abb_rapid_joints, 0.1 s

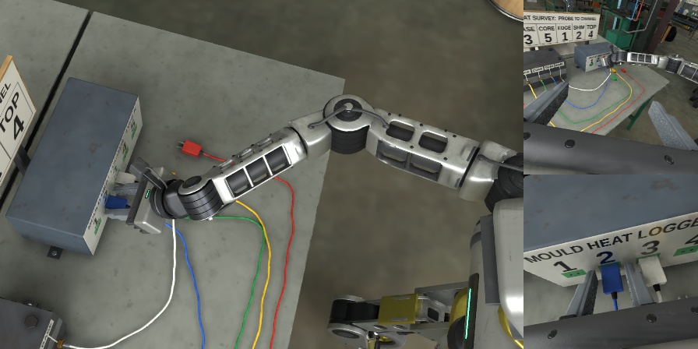R joints 76 18 -86 64 -145 54 63, 702 -104 60, 76 0 -65, 0 -100 0, 38. L joints 8 59 65 131 -56 93 1, 266 298 373, 63 -70 -33, -74 -67 1, 110. Torso joints 392. Camera 460 249 1108, -1 -42 -91, -97 -23 11
T_ROB_R: MoveAbsJ [76.2,18.3,-85.8,64.3,-144.9,53.8,62.7], vmax, fine, tool0;
T_ROB_R: g_MoveTo 37.6;
T_ROB_L: MoveAbsJ [8.2,59.1,65.4,131.2,-55.6,92.9,1.1], vmax, fine, tool0;
T_ROB_L: g_MoveTo 110.0;
Set_torso [392.2];

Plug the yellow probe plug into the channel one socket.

T_ROB_R: MoveAbsJ [77.9,19.3,-87.8,66.4,-143.7,54.3,64.2], vmax, fine, tool0;
T_ROB_L: MoveAbsJ [8.3,59.2,65.5,131.1,-55.6,92.8,1.1], vmax, fine, tool0;
